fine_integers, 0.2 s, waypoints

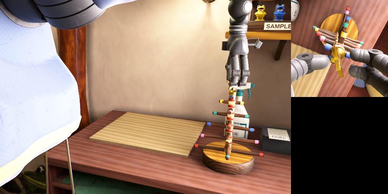R 653 -469 311, 0 0 -100, -92 -38 0, 31, tips 0 -28 159, 15 26 160, -15 26 160. Base. Camera -331 -591 524, 87 42 -27, 43 -90 0
65294,-46945,31068,26072,-17465,-10,3136,0,-2785,15861,1517,2552,15985,-1517,2650,16006,0,0,0

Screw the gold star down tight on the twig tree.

65263,-46972,33047,26074,-17462,-10,3135,0,-2774,15806,1517,2566,15976,-1517,2652,15977,2,-2,1
